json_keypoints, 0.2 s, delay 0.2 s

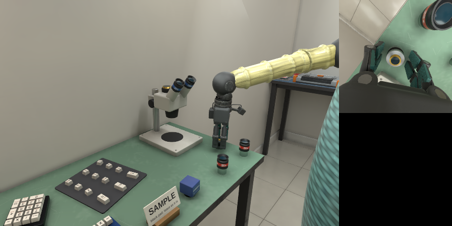R 621 -176 31, 1 0 -100, -61 79 -1, 65. Camera 41 452 465, 78 -52 -35, -56 -83 -2
{"arm": {"points": [620.0, -176.4, 151.2, 647.3, -209.8, 31.5, 595.5, -143.0, 30.9]}}

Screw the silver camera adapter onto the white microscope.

{"arm": {"points": [619.4, -176.9, 148.5, 647.0, -210.2, 28.9, 595.3, -143.4, 28.2]}}
